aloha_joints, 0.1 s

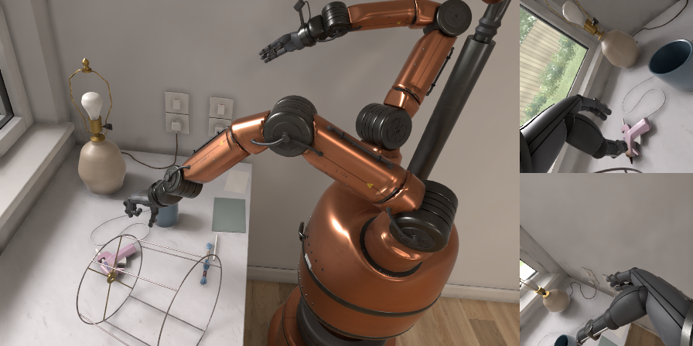R joints -22 -34 -27 134 110 -38 -46, 363 -359 1266, 77 36 -54, 17 -92 -37, 81, tips 13 -10 103, 18 89 104, 3 90 105, -11 90 102. L joints -25 68 -24 80 -51 -6 38, 648 10 924, 15 9 -98, -89 45 -10, 47, tips 13 -9 105, 20 -70 105, 5 -69 105, -9 -34 55. Torso joints 192. Camera 416 737 1688, -6 -79 -62, -99 -2 12
[-0.433, 1.182, -0.425, 1.390, -0.888, -0.099, 0.668, 0.59, 0.013, -0.009, 0.105, 0.020, -0.070, 0.105, 0.005, -0.069, 0.105, -0.009, -0.034, 0.055, -0.387, -0.588, -0.475, 2.333, 1.922, -0.662, -0.796, 1.00, 0.013, -0.010, 0.103, 0.018, 0.089, 0.104, 0.003, 0.090, 0.105, -0.011, 0.090, 0.102, 0.192]

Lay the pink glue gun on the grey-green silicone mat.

[-0.454, 1.294, -0.433, 1.261, -0.930, -0.024, 0.615, 0.59, 0.013, -0.009, 0.105, 0.020, -0.070, 0.105, 0.005, -0.070, 0.105, -0.009, -0.033, 0.055, -0.387, -0.588, -0.475, 2.333, 1.922, -0.661, -0.796, 1.00, 0.013, -0.010, 0.103, 0.018, 0.089, 0.104, 0.003, 0.090, 0.105, -0.011, 0.090, 0.102, 0.192]
